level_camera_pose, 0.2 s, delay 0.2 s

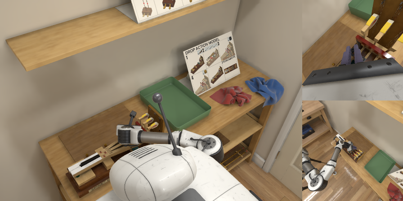R -87 1089 967, 4 63 77, 100 0 -6, 11. Base. Camera 2093, 1 68 73, 100 -1 0
R478772492504563577600500494011 B500500500

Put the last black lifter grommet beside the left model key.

R478775492504563577600501494007
